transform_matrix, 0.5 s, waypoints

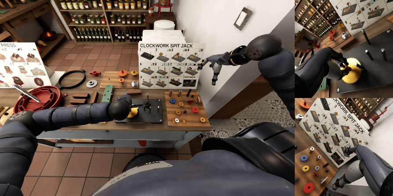R 417 -425 1044, 0 0 -100, 100 0 0, 96, tips 15 -12 123, 24 105 124, 6 106 125, -10 41 66, -22 39 60. L 426 -4 894, 5 0 -100, -99 13 -5, 7, tips 15 -36 125, 24 -58 125, 6 -58 125, -10 -43 56, -22 -42 51. Base. Camera 120 -21 1404, 55 -16 -82, -28 -96 0
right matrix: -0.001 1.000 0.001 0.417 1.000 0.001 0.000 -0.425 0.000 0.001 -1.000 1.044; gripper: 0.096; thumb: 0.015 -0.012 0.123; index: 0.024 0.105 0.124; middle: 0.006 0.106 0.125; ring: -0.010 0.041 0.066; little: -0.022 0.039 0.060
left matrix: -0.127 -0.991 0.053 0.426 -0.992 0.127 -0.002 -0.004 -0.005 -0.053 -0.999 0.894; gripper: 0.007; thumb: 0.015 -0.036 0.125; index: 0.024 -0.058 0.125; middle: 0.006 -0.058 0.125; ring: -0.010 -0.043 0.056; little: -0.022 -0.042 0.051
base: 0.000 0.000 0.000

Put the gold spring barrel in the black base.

right matrix: -0.001 1.000 0.001 0.416 1.000 0.001 0.000 -0.425 0.000 0.001 -1.000 1.044; index: 0.023 0.106 0.124; ring: -0.009 0.041 0.067; little: -0.021 0.039 0.059
left matrix: -0.126 -0.991 0.052 0.426 -0.992 0.126 -0.002 -0.004 -0.005 -0.051 -0.999 0.894; gripper: 0.021; thumb: 0.015 -0.030 0.125; index: 0.024 -0.064 0.126; middle: 0.006 -0.065 0.125; ring: -0.010 -0.042 0.059; little: -0.022 -0.040 0.055
